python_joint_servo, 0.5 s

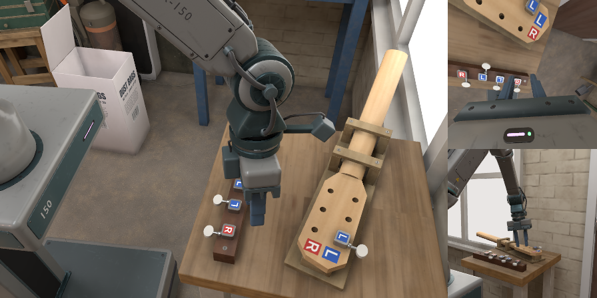R joints 21 30 22 111 -31 42 9, 534 -63 115, 3 -16 -99, 23 -96 16, 34. Torso joints 572. Camera 541 -380 588, -11 67 -73, 99 13 -3
arm.servo_j([0.371, 0.528, 0.392, 1.946, -0.541, 0.742, 0.149])
arm.gripper.move(0.034)
torso.move(0.572)

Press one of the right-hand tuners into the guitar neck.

arm.servo_j([0.427, 0.400, 0.334, 2.230, -0.487, 0.315, 0.349])
